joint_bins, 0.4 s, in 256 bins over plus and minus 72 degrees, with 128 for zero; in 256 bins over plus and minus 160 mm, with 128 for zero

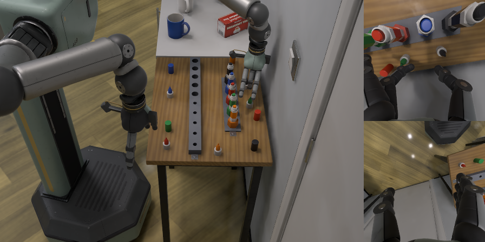R joints 139 57 -128 128 -79 23 64, 418 -301 261, 0 0 -100, 0 100 0, 126, tips 0 -75 145, 23 74 147, 0 74 147, -23 74 147. L joints 94 20 -118 52 -71 19 33, 674 247 79, -1 0 -100, 3 100 0, 42, tips 0 30 145, 23 -102 129, 0 -29 147, -23 -102 129. Torso joints 693. Base. Camera 735 -1008 1156, -18 66 -73, 97 25 -1

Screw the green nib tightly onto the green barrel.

128 128 128 128 128 128 128 255 128 128 128 128 128 128 128 128 128 128 128 128 128 127 128 127 127 128 128 85 128 128 128 128 128 128 128 128 128 128 128 128 128 128 128 128
